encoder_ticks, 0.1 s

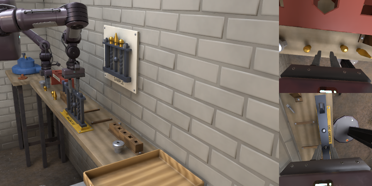R joints 98 18 -115 109 -66 0 80, 382 -35 998, -1 1 -100, -99 -16 1, 26. L joints 87 93 -130 100 -48 -7 -75, 282 501 879, -1 0 -100, 18 -98 0, 29. Torso joints 868. Base. Camera 159 -1477 1458, 37 88 -31, 93 -38 3
3157,2254,740,3294,1299,2044,2961,26,3040,3106,574,3186,1498,1973,1194,29,868,0,0,2048

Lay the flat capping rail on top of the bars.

3152,2253,738,3291,1302,2039,2960,0,3040,3107,574,3186,1499,1973,1194,29,868,0,0,2048
